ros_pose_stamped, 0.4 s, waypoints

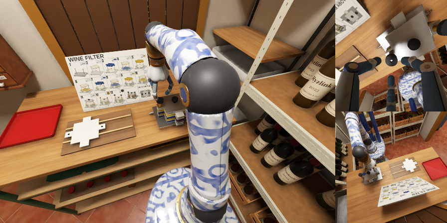R 497 33 181, 0 0 -100, -88 -47 0, 52, tips 0 -34 146, 29 17 147, -29 17 147. Base. Camera 16 129 593, 65 -18 -74, -27 -96 0
pose: {position: {x: 0.4971, y: 0.0327, z: 0.1807}, orientation: {x: 0.857, y: -0.515, z: -0.001, w: 0.001}}
gripper: {position: 0.0518}
thumb: {thumb_x: 0.0000, thumb_y: -0.0338, thumb_z: 0.1464}
index: {index_x: 0.0294, index_y: 0.0171, index_z: 0.1467}
middle: {middle_x: -0.0294, middle_y: 0.0170, middle_z: 0.1467}
base: {forward: 0.0000, left: 0.0000, turn_left: 0.000}

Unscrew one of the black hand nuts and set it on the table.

pose: {position: {x: 0.4970, y: 0.0323, z: 0.1430}, orientation: {x: 0.824, y: -0.567, z: 0.002, w: 0.004}}
gripper: {position: 0.0294}
thumb: {thumb_x: 0.0000, thumb_y: -0.0248, thumb_z: 0.1464}
index: {index_x: 0.0202, index_y: 0.0120, index_z: 0.1467}
middle: {middle_x: -0.0203, middle_y: 0.0119, middle_z: 0.1467}
